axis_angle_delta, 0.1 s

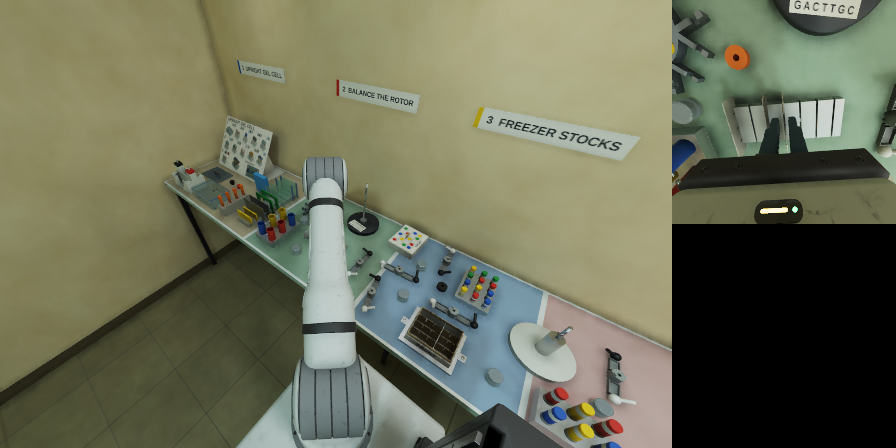R 511 -486 833, 0 1 -100, -100 -3 0, 12. Base. Camera -22 86 1580, 48 -57 -67, -76 -64 0

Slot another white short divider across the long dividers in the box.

position: 0.0 0.0 -0.9; rotation: -0.72 -0.69 -0.03 0.1
base: 0.0 0.0 0.0
